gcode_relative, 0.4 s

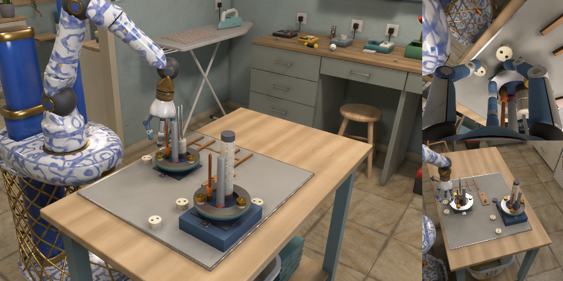R 329 190 912, -10 -12 -99, 96 24 -13, 47, tips 0 -32 147, 27 15 147, -27 16 147. Base. Camera 1228 -717 1538, -53 72 -45, 80 60 1

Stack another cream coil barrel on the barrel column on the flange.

G91 G1 X-5.0 Y-47.0 Z-25.1 A6.3 B-4.8 C2.6 S46.2
